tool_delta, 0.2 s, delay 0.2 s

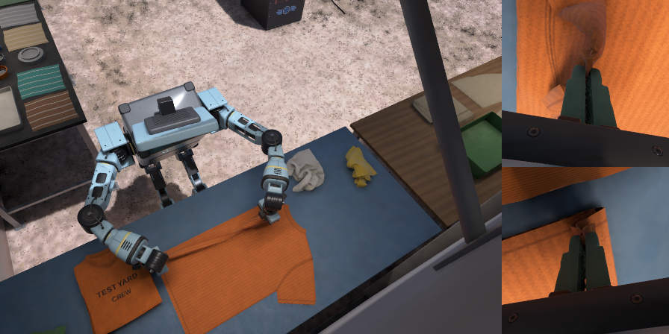R -316 1472 475, -17 94 30, -48 -34 81, 4. L 153 1420 670, -6 99 10, 51 11 -85, 3. Base. Camera 2323, 5 83 56, 100 -6 0

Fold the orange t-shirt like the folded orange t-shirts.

R500486507487500500501 L499544543505500500501 B500500500
